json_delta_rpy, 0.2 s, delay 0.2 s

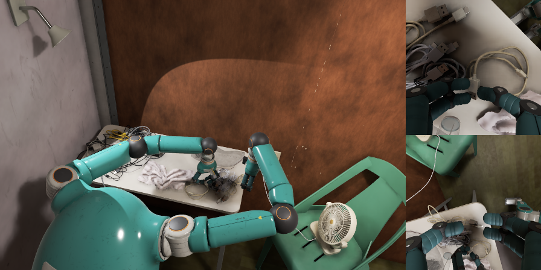R 502 -348 171, 0 0 -100, -100 5 0, 27, tips 0 -22 129, 12 21 131, -12 21 131. L 542 -140 27, 1 1 -100, -73 69 0, 8, tips 0 14 128, 12 -13 131, -12 -11 131. Camera -448 -496 1249, 70 27 -66, 41 -91 6

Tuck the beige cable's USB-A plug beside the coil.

{"right": {"position": {"x": 0.0, "y": -0.1, "z": 0.0}}, "left": {"position": {"x": -2.3, "y": 6.9, "z": -5.6}, "rotation": {"roll": -0.1, "pitch": -0.1, "yaw": 9.0}, "grip": 0.00}}
